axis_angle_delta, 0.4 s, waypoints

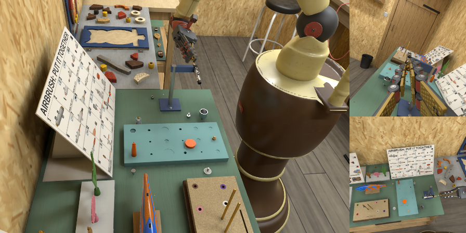R 438 -40 170, -6 100 -1, 90 6 44, 7. Base. Camera 634 854 713, -13 -72 -68, -99 9 10

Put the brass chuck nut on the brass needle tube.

position: 0.0 0.3 -0.3; rotation: 0.66 0.69 -0.30 0.1; gripper: 0.5
